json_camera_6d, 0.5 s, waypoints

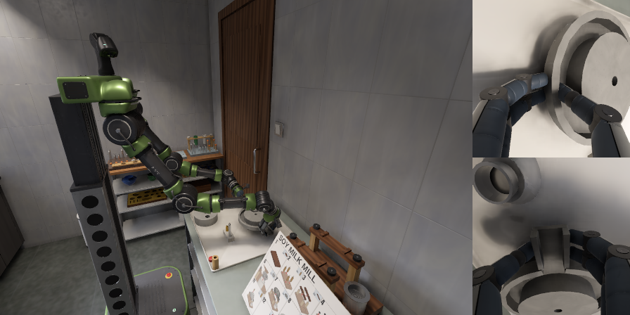R 166 378 1144, -8 86 51, -90 16 -40, 33, tips 0 -25 144, 12 25 146, -12 25 146. L 69 307 1334, 50 87 -2, 22 -15 -97, 5, tips 0 10 144, 12 -12 146, -12 -12 146. Base. Camera 805, -1 -93 -36
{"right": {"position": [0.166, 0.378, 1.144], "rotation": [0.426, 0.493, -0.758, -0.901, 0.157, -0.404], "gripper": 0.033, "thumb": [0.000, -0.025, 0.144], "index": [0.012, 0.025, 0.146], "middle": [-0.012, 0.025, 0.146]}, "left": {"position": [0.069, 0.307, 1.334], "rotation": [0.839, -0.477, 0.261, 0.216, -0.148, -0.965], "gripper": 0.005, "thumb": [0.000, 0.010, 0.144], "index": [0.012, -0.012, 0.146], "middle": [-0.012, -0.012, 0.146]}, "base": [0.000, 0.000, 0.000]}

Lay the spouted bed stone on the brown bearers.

{"right": {"position": [0.167, 0.327, 1.124], "rotation": [0.427, 0.493, -0.758, -0.901, 0.163, -0.402], "gripper": 0.018, "thumb": [0.000, 0.010, 0.127], "index": [0.012, -0.003, 0.135], "middle": [-0.012, -0.003, 0.135]}, "left": {"position": [0.070, 0.257, 1.313], "rotation": [0.840, -0.477, 0.258, 0.213, -0.148, -0.966], "gripper": 0.000, "thumb": [0.000, -0.021, 0.123], "index": [0.012, 0.015, 0.131], "middle": [-0.012, 0.017, 0.131]}, "base": [0.000, 0.000, 0.000]}
